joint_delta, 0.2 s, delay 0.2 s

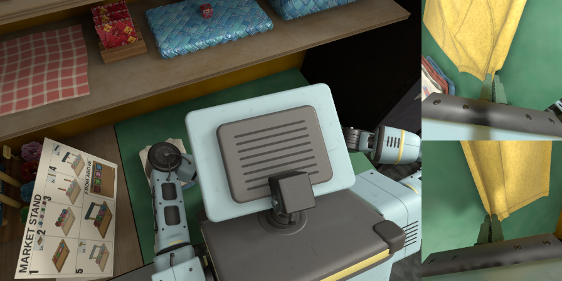R joints 84 94 -76 139 52 -51 -45, 402 -369 29, 49 10 -87, 84 20 50, 3. L joints 121 -2 -110 131 -118 100 58, 320 4 29, 49 12 -86, -84 -19 -50, 4. Torso joints 369. Base. Camera 28 174 980, 50 -15 -86, -35 -94 -4

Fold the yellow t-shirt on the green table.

R499499499499498501501523 L499500500500500500500522 B500500500
